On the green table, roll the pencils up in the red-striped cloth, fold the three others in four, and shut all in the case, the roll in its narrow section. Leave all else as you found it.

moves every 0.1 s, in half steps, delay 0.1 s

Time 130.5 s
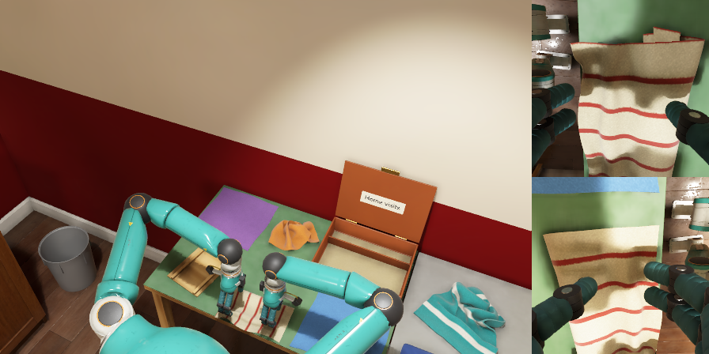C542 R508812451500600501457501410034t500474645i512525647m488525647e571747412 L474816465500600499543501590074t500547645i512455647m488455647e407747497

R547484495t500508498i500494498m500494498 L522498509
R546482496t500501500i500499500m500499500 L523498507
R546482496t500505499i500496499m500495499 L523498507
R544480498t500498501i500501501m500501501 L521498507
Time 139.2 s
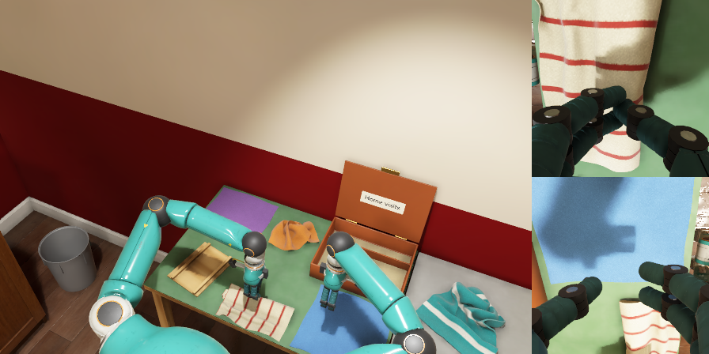C542 R547791452500600501457501410029t500476645i512523647m488523647e581744386 L488814471500600500541500591000t500503646i512497647m488497647e418747495

L458490521500502500500i500499500m500499500
L456494522t500503500i500499500
L456498522t500500499i500501500m500501500
L456498520t500499499i500501499
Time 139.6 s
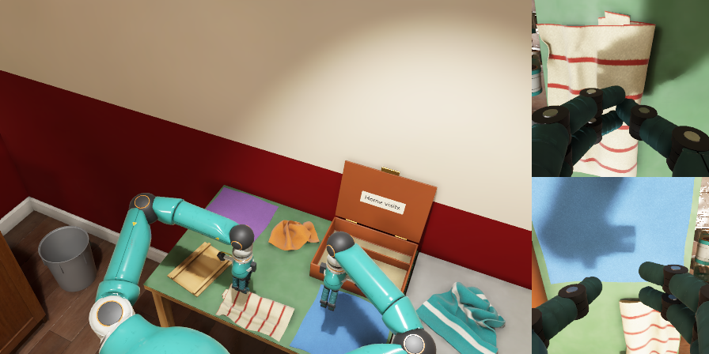C542 R547791452500600501457501410029t500476645i512523647m488523647e581744386 L479812475500600500542500591000t500505646i512496647m488496647e407747497

L459498519t500498499i500502499m500502499
L461498517500502500500
L470498515
L481500510
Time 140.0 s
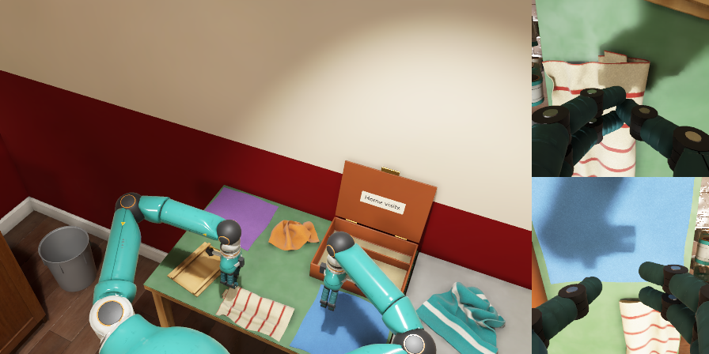C542 R547791452500600501457501410029t500476645i512523647m488523647e581744386 L471811479500600500543500590000t500505645i512496647m488496646e398747497

L490500506500500502500t500498499
hold
hold
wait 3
Lt500506503i500493503m500493503
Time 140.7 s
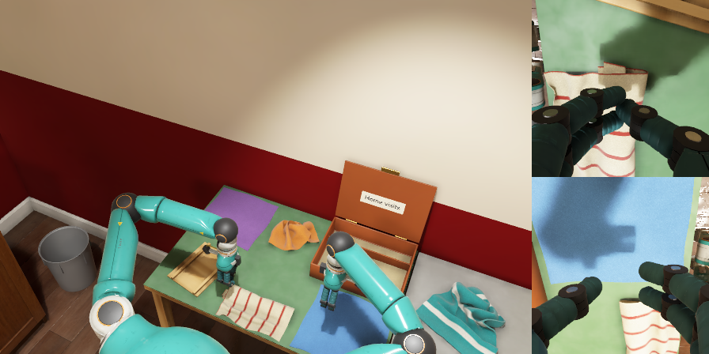C542 R547791452500600501457501410029t500476645i512523647m488523647e581744386 L470811480499600500543500590000t500505645i512496647m488496646e397748497

Lt500526507i500480506m500480506
Lt500551506i500454505m500452506
Lt500557500i500440499m500440499
Lt500543495i500456497m500457497
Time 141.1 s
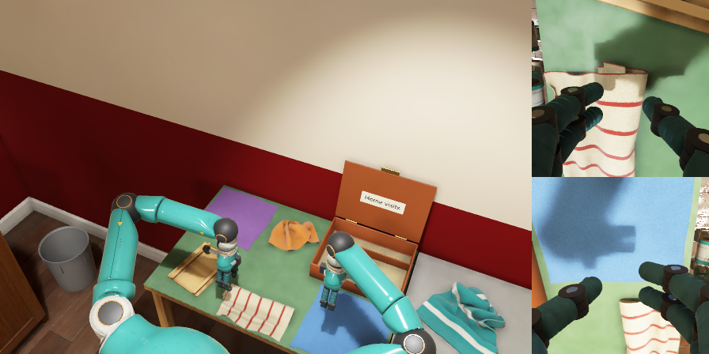C542 R547791452500600501457501410029t500476645i512523647m488523647e581744386 L470811480500600500543500590074t500548653i512458653m488456654e397747497

Lt500526493i500474495m500475495
Li500485495m500485495
Lt500507498
Lt500504499
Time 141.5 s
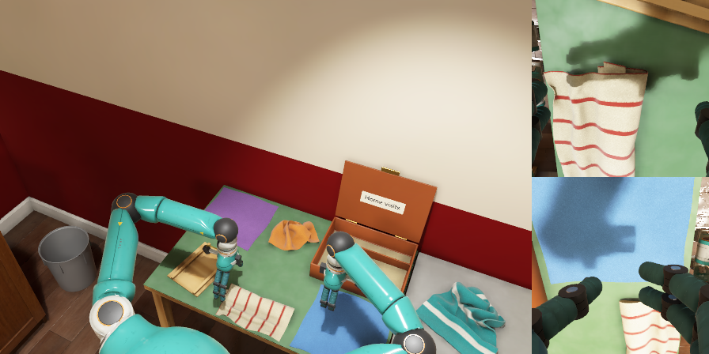C542 R547791452500600501457501410029t500476645i512523647m488523647e581744386 L470811480500600500543500590126t500574646i512429647m488428648e397747497

Lt500502499
Rt500493502i500506502m500506502
Rt500479505i500519504m500522504
Rt500463504i500537503m500534503
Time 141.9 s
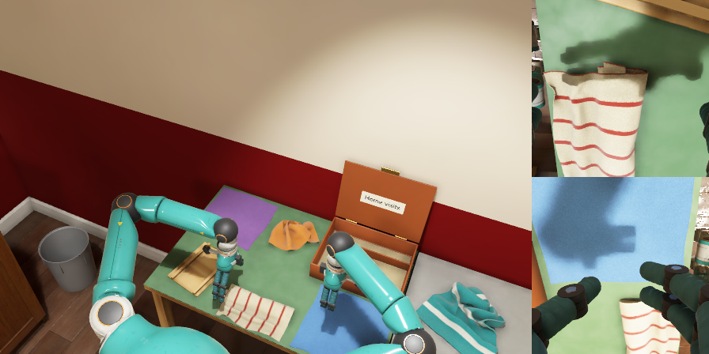C542 R547791452500600501457501410043t500469648i512529649m488529649e581744386 L470811480500600500543500590126t500575645i512426646m488426647e397747497

Rt500458499i500539499m500544498
Rt500468496i500534496
Rm500520496
Rt500492497
